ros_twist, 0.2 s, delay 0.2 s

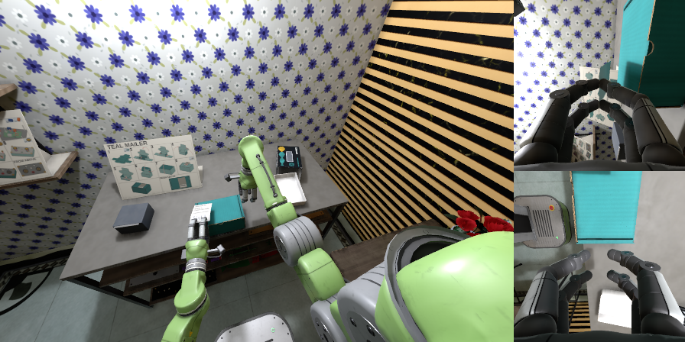R 554 -107 975, 0 11 -99, 100 0 0, 24, tips 18 -20 147, 18 20 147, -18 19 147, -18 -20 147. L 490 91 966, 99 -11 -7, -7 1 -100, 0, tips 19 6 146, 18 -6 146, -18 -6 146, -18 6 146. Base. Camera 111 -27 1564, 69 -20 -70, -28 -96 0

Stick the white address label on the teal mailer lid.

right_twist: {linear: {x: 0.000, y: 0.000, z: 0.000}, angular: {x: 0.00, y: 0.00, z: 0.00}}
right_gripper: {position: 0.024}
right_thumb: {thumb_x: 0.000, thumb_y: 0.000, thumb_z: 0.000}
right_index: {index_x: 0.000, index_y: 0.000, index_z: 0.000}
right_middle: {middle_x: 0.000, middle_y: 0.000, middle_z: 0.000}
right_ring: {ring_x: 0.000, ring_y: 0.000, ring_z: 0.000}
left_twist: {linear: {x: 0.000, y: 0.000, z: 0.000}, angular: {x: 0.00, y: 0.00, z: 0.00}}
left_gripper: {position: 0.000}
left_thumb: {thumb_x: 0.000, thumb_y: 0.000, thumb_z: 0.000}
left_index: {index_x: 0.000, index_y: 0.000, index_z: 0.000}
left_middle: {middle_x: 0.000, middle_y: 0.000, middle_z: 0.000}
left_ring: {ring_x: 0.000, ring_y: 0.000, ring_z: 0.000}
cmd_vel: {linear: {x: -0.011, y: -0.078}, angular: {z: 0.00}}
